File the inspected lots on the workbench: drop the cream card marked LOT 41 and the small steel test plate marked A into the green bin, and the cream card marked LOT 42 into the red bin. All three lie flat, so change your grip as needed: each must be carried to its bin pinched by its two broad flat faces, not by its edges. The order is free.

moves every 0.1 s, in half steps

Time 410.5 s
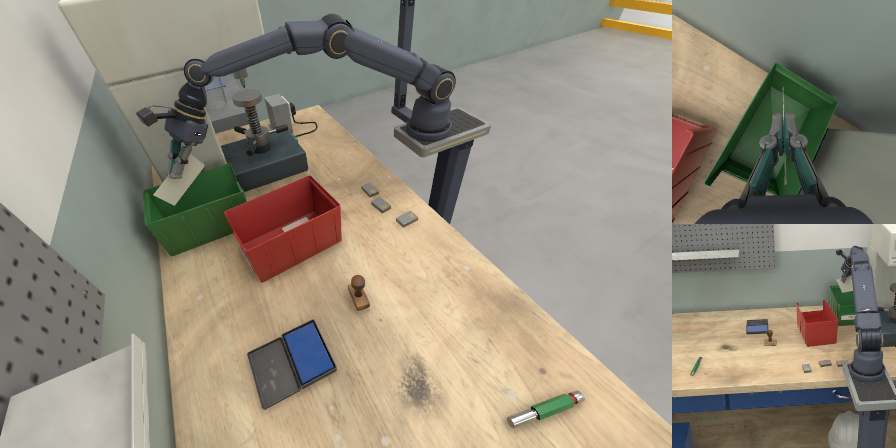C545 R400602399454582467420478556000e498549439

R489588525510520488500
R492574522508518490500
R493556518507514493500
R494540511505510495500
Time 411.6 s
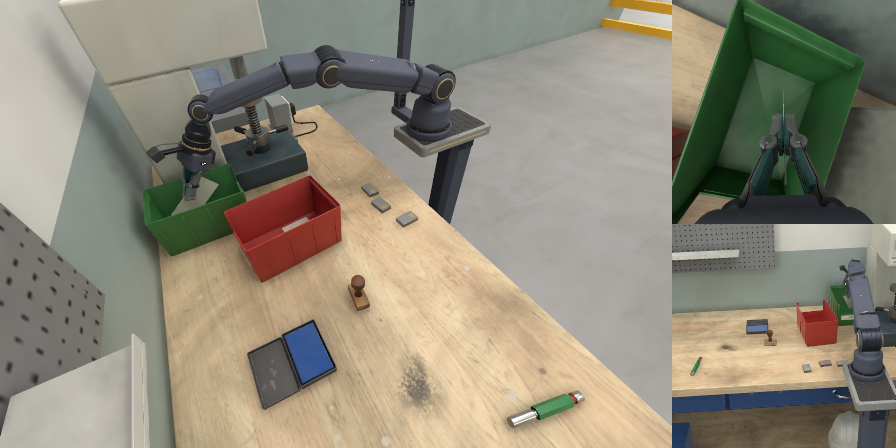C545 R398622405457588480428480566000e493561436

hold
hold
hold
hold
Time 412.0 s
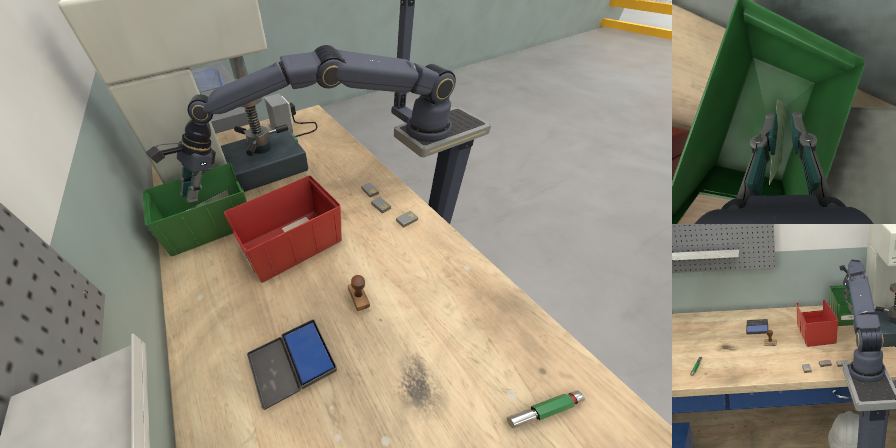C545 R398622405457588480428480566021e493561436

hold
hold
hold
hold
R500478500500500500540
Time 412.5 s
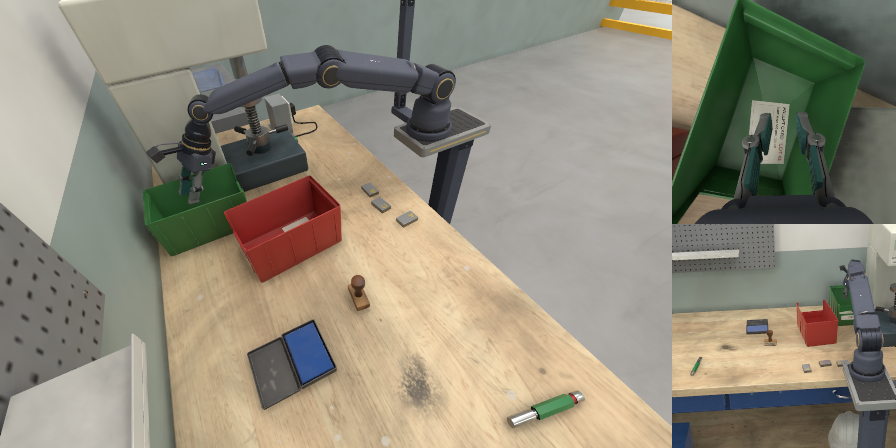C545 R398621405457588480428480566030e493561436

R502460502500500500540
R519458502502494498540
R539466502505490495540
R560462504507486494537
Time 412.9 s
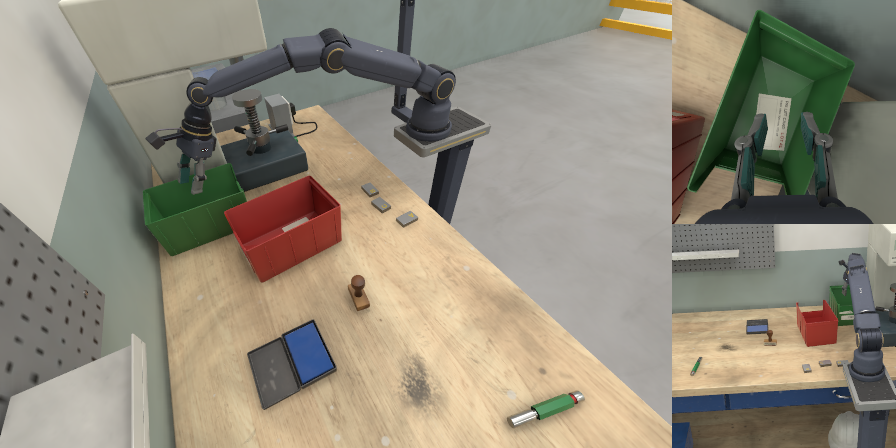C545 R404612405460589480424480562046e497554436

R579458506509482492500
R591460506512480489500
R597466505514480489500
R602470508514480489500e560430514
